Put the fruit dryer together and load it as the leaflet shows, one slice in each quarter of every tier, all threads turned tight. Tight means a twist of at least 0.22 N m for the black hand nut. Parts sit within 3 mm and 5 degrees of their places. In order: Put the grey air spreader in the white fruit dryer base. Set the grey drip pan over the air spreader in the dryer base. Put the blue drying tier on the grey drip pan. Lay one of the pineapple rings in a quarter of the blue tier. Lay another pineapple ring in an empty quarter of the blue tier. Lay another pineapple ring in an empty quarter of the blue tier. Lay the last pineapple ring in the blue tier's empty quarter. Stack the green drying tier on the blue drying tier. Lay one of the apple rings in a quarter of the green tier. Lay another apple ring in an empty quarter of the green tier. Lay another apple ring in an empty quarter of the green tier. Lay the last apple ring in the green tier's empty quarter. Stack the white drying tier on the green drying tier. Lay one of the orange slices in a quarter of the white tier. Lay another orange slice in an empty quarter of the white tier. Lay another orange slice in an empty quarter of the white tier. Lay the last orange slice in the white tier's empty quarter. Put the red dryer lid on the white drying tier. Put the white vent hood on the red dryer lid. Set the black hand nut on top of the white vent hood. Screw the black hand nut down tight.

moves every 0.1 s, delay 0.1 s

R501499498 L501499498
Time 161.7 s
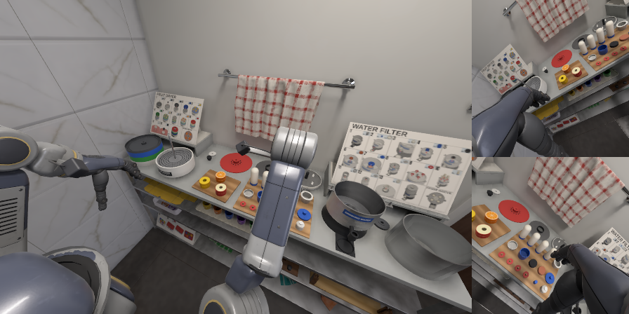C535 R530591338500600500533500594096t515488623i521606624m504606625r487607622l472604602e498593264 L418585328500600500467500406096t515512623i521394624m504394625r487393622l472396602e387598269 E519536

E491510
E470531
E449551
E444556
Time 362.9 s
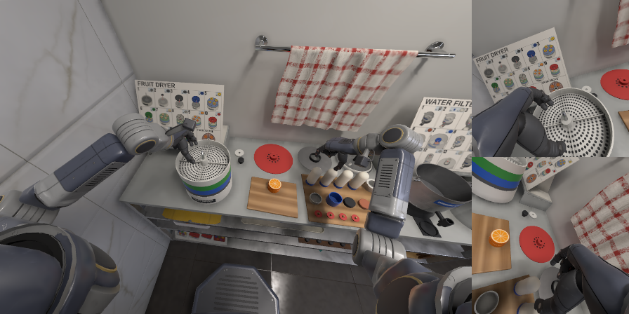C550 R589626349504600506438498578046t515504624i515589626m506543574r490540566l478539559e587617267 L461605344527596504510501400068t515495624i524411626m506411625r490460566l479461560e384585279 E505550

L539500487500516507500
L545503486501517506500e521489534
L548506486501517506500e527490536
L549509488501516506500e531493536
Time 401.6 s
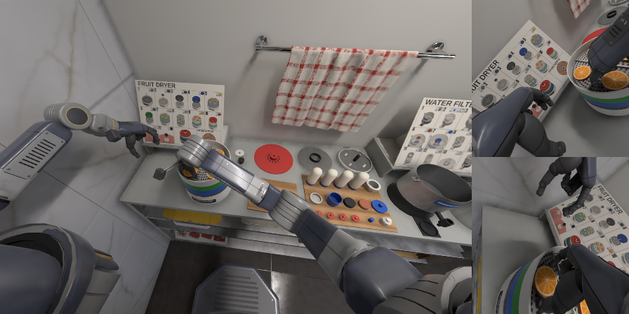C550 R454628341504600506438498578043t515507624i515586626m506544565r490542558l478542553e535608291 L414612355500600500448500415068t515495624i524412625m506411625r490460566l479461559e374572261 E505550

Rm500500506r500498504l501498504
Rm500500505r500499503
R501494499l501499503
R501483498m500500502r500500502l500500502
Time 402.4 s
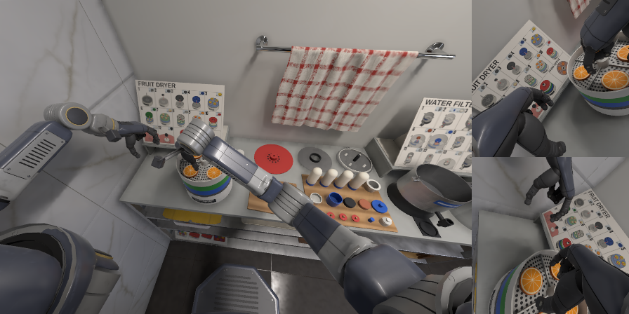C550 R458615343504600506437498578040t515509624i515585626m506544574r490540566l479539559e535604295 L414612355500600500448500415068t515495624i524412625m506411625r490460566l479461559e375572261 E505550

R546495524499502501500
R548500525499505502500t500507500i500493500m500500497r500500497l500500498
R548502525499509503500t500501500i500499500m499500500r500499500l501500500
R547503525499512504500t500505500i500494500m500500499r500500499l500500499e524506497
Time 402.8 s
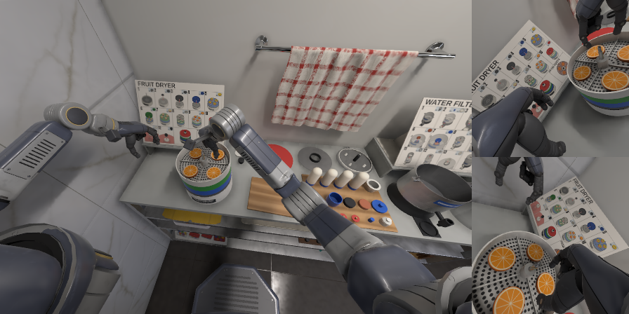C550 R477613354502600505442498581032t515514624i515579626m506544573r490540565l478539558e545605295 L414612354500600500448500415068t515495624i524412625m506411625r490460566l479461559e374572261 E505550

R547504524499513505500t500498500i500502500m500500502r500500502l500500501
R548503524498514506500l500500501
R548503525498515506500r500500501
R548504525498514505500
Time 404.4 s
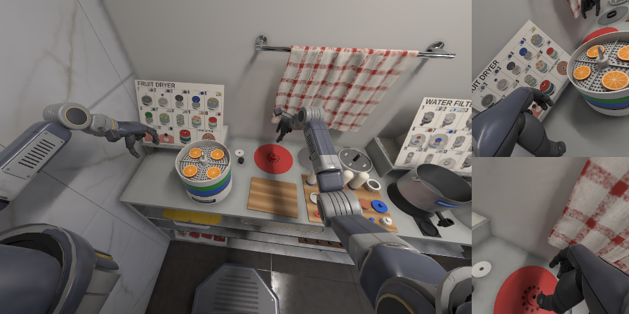C550 R550635394475597504515500599035t515513624i515581626m506544574r490540566l479539560e568607292 L414611354500600500448500415068t515495624i524412625m506411625r490460566l479461559e374572260 E505550

R502543499501501500500
R501543499
R501537499
R501529498
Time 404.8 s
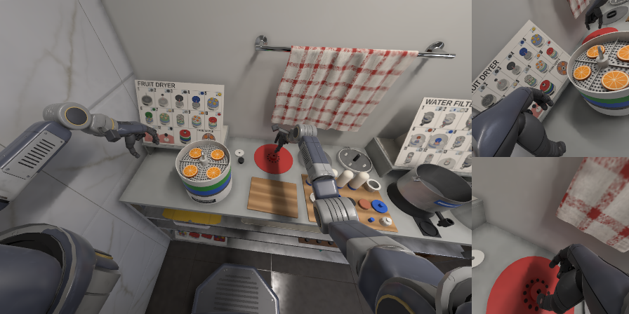C550 R551654395475597504516500599035t515513624i515581626m506544574r490540566l479539560e566611289 L414611354500600500448500415068t515495624i524412625m506411625r490460566l479461559e374572260 E505550

R500517498
R500507499
hold
hold
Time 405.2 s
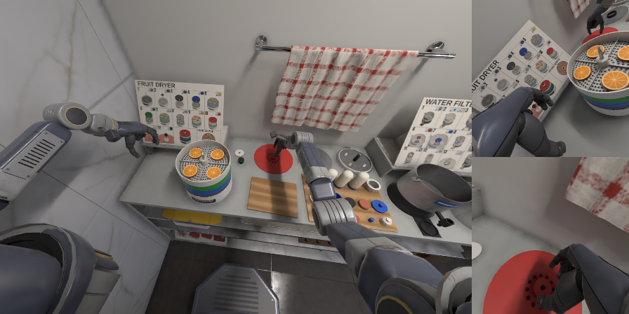C550 R551660395475597504517500599035t515513624i515581626m506544574r490540566l479539560e565612288 L414611354500600500448500415068t515495624i524412625m506411625r490460566l479461559e374572260 E505550

hold
hold
hold
R500499498
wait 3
R501506495
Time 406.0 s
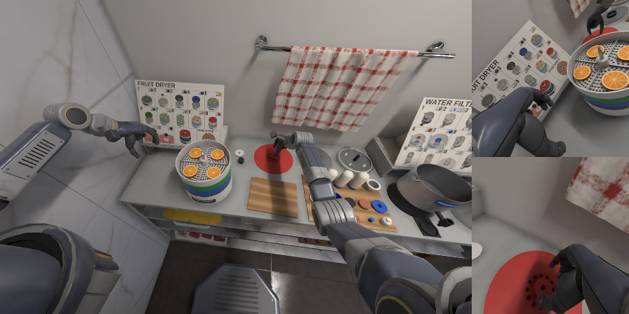C550 R551660395475597504517500599035t515513624i515581626m506544574r490540566l479539560e565612288 L414611354500600500448500415068t515495624i524412625m506411625r490460566l479461559e374572260 E505550

R502512492
R502515493
R502514496
R501514498
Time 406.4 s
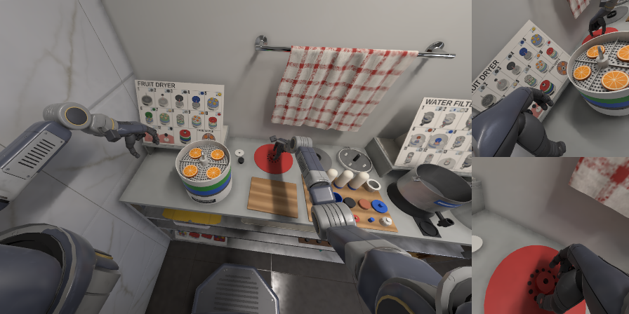C550 R551666393475597504517500599035t515513624i515581626m506544574r490540566l479539560e565614286 L414611354500600500448500415068t515495624i524412625m506411625r490460566l479461559e374572260 E505550

R501511499
R500506499
hold
hold
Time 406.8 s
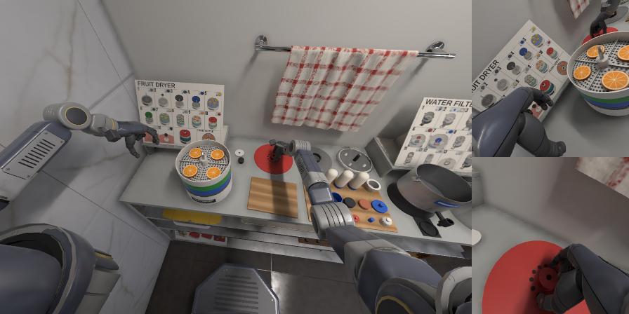C550 R551670392475597504517500599035t515512624i515581626m506544574r490540566l479539560e564614286 L414612354500600500448500415068t515495624i524412625m506411625r490460566l479461559e374572260 E505550

Rt500505500i500496500
Rt500513500i500488500
Ri500488500
Rt500502500i500498500
Rt501504499i501495499m500500498r500500499l500500499
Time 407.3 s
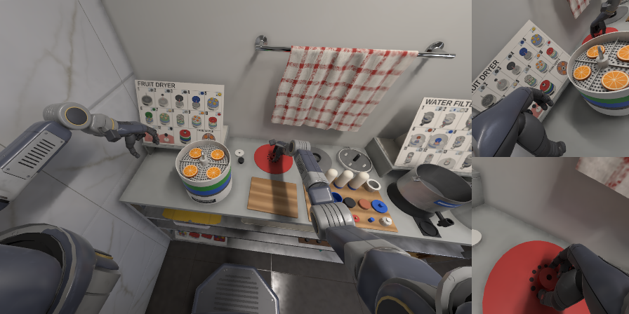C550 R551670393475597504517500599021t515522625i515573626m506543574r490540566l479539560e564614286 L414611354500600500448500415068t515495624i524412625m506411625r490460566l479461559e374572261 E505550

Rt501508498i501491498m500500497r500500497l501500497
Rt501506499i501493499m500500497
Rt500506499i500493499m500500497r500500497l501501497
Rm500500497r500500497l500500497
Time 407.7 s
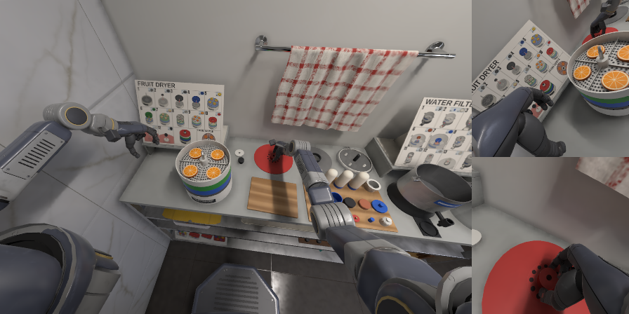C550 R551670392475597504517500599020t515522624i516572626m506544571r490540563l479539557e564614286 L414611354500600500448500415068t515495624i524412625m506411625r490460566l479461559e374572260 E505550

Rm500500497
Rm500500497r500500497l500500498
R501497498
R501488498m500500497r500501498l500501499
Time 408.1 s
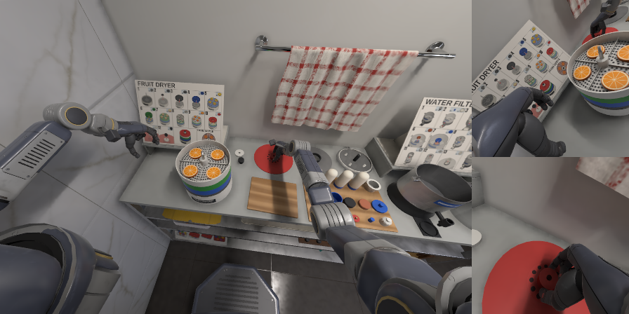C550 R551670392475597504517500599020t515522624i515572626m506544568r490540560l479539554e564614286 L414611354500600500448500415068t515495624i524412625m506411625r490460566l479461559e374572260 E505550

R501476499
R500462498t501507499i501492498m500501498l500501499
R499452493r500501499
R497449486t501508498i501491498m500501499l500501499e508501496
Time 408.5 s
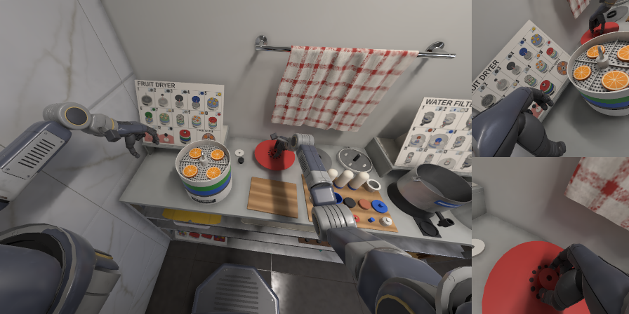C550 R551655391475597505517500599021t515522624i515571625m506544565r490541558l478541553e565615285 L414611354500600500448500415068t515495624i524412625m506411625r490460566l479461559e374572260 E505550

R495452478t500510498i501491498r499501498l500501499
R493456471t501512498i502489498m500500499l500501499
R491458467t501513498i502488498m500500499r500501498
R490460465t501514497i502486497r500501499l500500499
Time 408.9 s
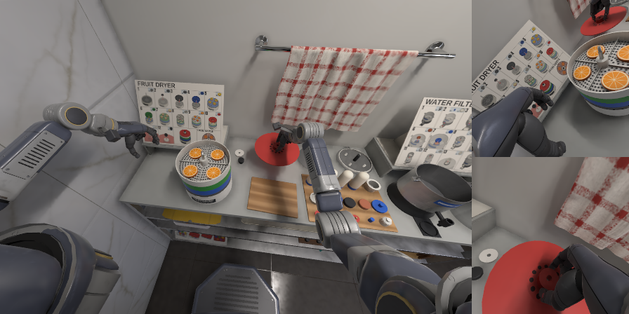C550 R547635380475597505517499599020t515523624i515571625m506545564r490542557l478542552e567618280 L414612354500600500448500415068t515495624i524412625m506411625r490460566l479461559e374572260 E505550

R490460465m500500499
R490461465
R488461465
R482463466
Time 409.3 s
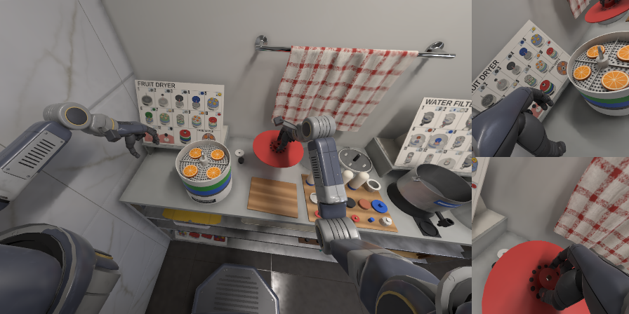C550 R543620367475597505517499599020t515523624i515571625m506545563r490543556l478542551e567619278 L414612354500600500448500415068t515495624i524412625m506411625r490460566l479461559e374572261 E505550

R475465469
R465471475
R457478480
R452486486
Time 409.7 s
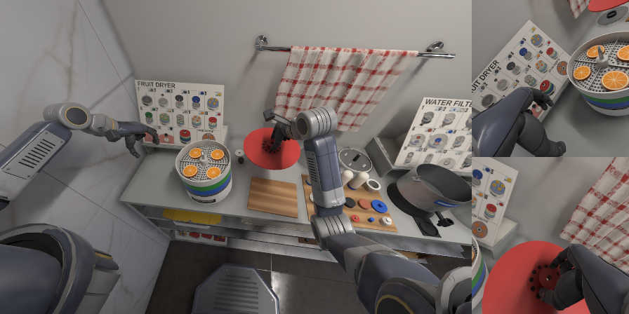C550 R530607355475597505517499599020t515523624i515571625m506545563r490543556l478542551e564618282 L414611355500600500448500415068t515495624i524412625m506411625r490460566l479461559e374572261 E505550

R449492492e482490516
R448496495e480489515
R449497497e477489513
R449497497
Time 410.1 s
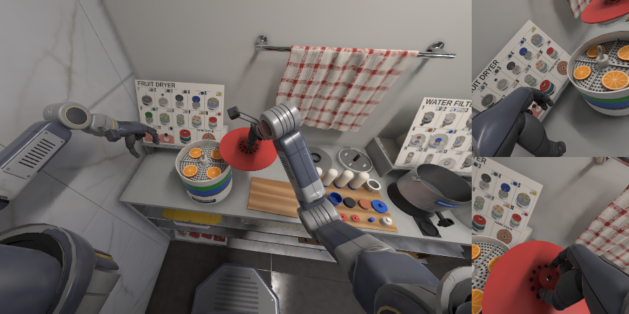C550 R507604352475597504517500599020t515523624i515571625m506545563r490543556l478542551e556614288 L414611355500600500448500415068t515495624i524412625m506411625r490460566l479461559e374572261 E505550

R448498497
R448498497
R449498497
R452498497
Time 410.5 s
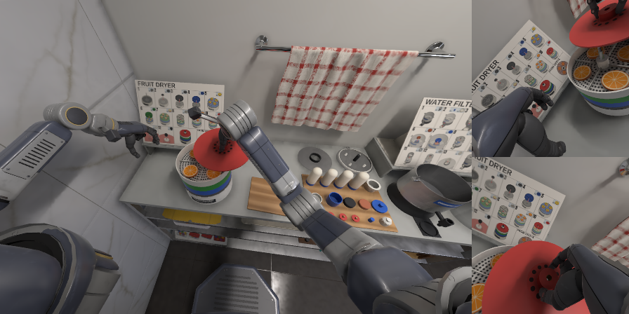C550 R484603351475597504517500599020t515523624i515571625m506545563r490543556l478542551e544608293 L414612354500600500448500415068t515495624i524412625m506411625r490460566l479461559e374572261 E505550

R457499497
R471504498
R485508498
R495506499
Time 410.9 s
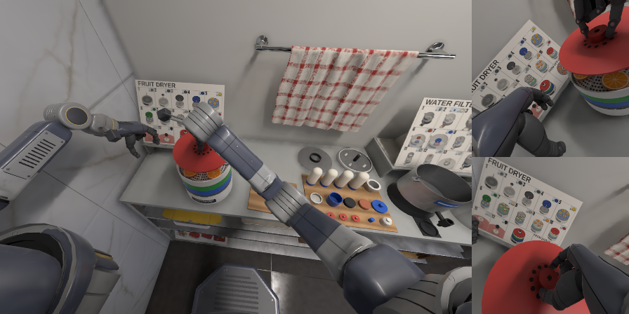C550 R468605351475597504517500599020t515523624i515571625m506545563r490543556l478542551e533603294 L414612354500600500448500415068t515495624i524412625m506411625r490460566l479461559e375572261 E505550

hold
hold
hold
R500503498500500499500
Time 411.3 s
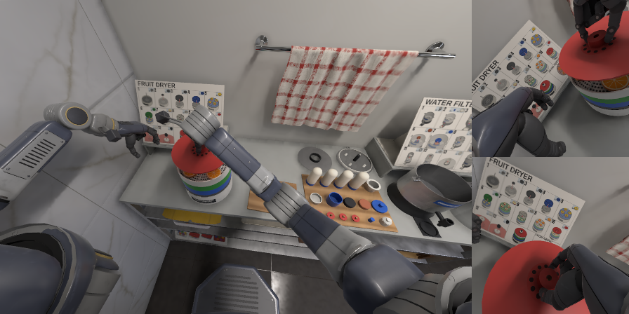C550 R467606351475597504517500599020t515523624i515571625m506545563r490543556l478542551e532604294 L414612354500600500448500415068t515495624i524412625m506411625r490460566l479461559e374572261 E505550

R500509499500500498500
R501512499
R501513499
R501516499e506506497
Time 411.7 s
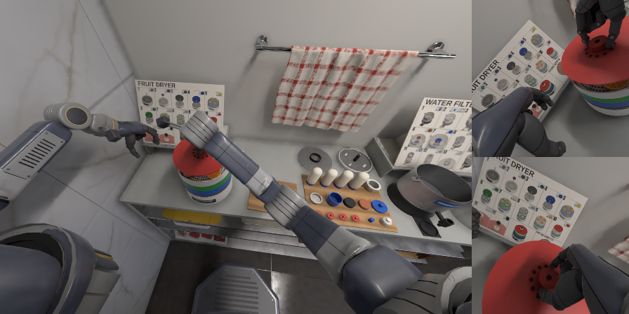C550 R467611351477597504517500599020t515523624i515571625m506545563r490543556l478542551e532605293 L414612354500600500448500415068t515495624i524412625m506411625r490460566l479461559e374572261 E505550

R501517498
R502516498
R501512499
R501506499
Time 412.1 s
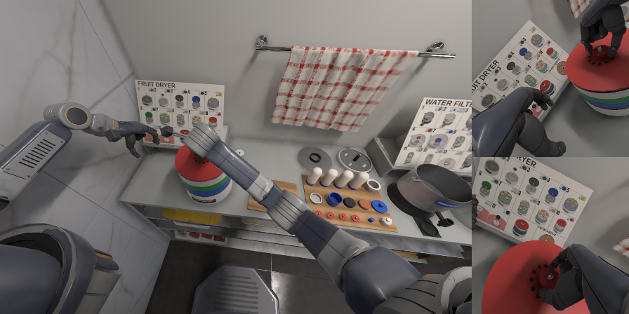C550 R467618351477597504517500599020t515523624i515571625m506545563r490543556l478542551e534608291 L414612354500600500448500415068t515495624i524412625m506411625r490460566l479461559e374572261 E505550

R501501499500500500500
hold
hold
Rt501507499i501493499 L499498495500496500500
Rt500499500i500499500 L496496490500492500500
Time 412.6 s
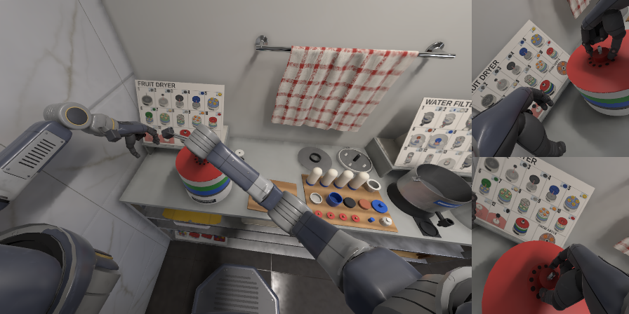C550 R466619351477597504517500599020t515523624i515571625m506545563r490543556l478542551e535609290 L414611354500600500450500414068t515495624i524412625m506411625r490460566l479461559e374572260 E505550

Rt500499500i500502500 L493494484500488500500
Rt500498500i500503500 L491494481500484500500
Rt500497500i500504500 L490493479500482500500e497490477
Rt500492500i500507500m500499503r500499502l500499501 L490493479500482501500e497490475
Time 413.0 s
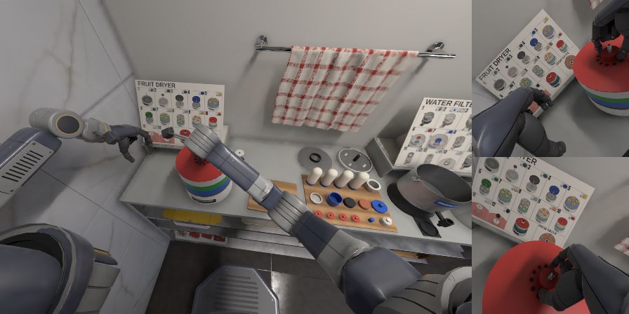C550 R467619351477597504517500599024t514521624i515574626m506545563r490543556l478542551e535609290 L410610348501600500467500406068t515495624i524412625m506411625r490460566l479461559e373570253 E505550

Rt500492500i500507500m500499506r500497503l501497503 L491493480500483501500e498491477
R502498499r500498506l500499504 L492494481500484500500e500492482
R504489499m500500506r500499504l501499503 L493495485500488500500e500493485
R507479500500499500500t501497500i500503500m500500506r500500503l500501504 L495497490500492500500e500496490
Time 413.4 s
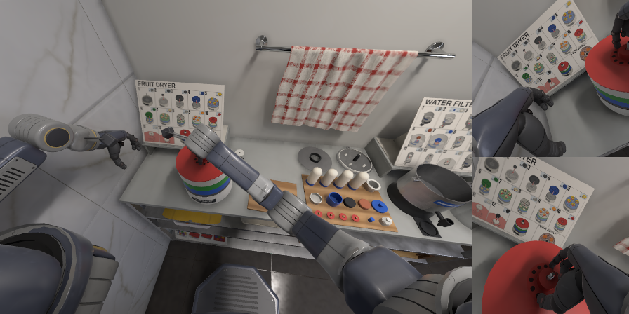C550 R467618351477597504517500599034t514513624i515581626m506544568r490540561l478540554e535609290 L406607340500600500492500400068t515495624i524412625m506411625r490460566l479461559e372566243 E505550

R515475508500494499500t501494500i500506500r500500502l501499504 L498498494500496500500e501499498
R522476517500489498500i500505500r500500502l501499504
R526485525501485497500m500500501r500500502
R526495529501483497500r500500502
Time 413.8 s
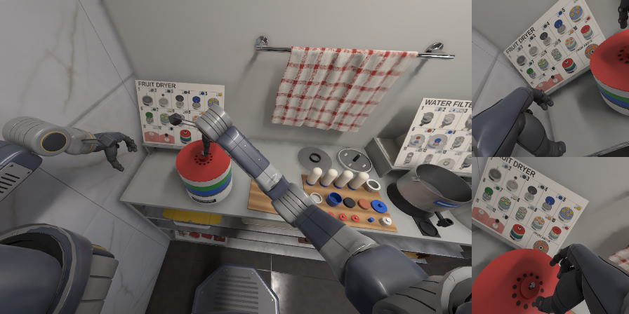C550 R475608358479598501502499600043t515507624i515587626m506544574r490540564l479539559e540604296 L404607338500600500497500400068t515495624i524412625m506411625r490460566l479461559e373565240 E505550

R526501529501482497500r500500502
R525503529502482497500
R524508528502483497500
R523514525501483497500
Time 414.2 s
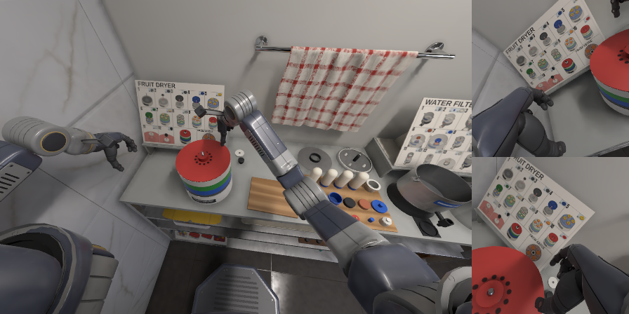C550 R486611372485599498475498597043t515507624i515587626m506543574r490540566l479539560e547601298 L404607338500600500497500400068t515495624i524412625m506411625r490460566l479461559e372565240 E505550

R522519523501484497500 L501499499
R520523520502485498500
R517528518502485498500
R516533516501485497500
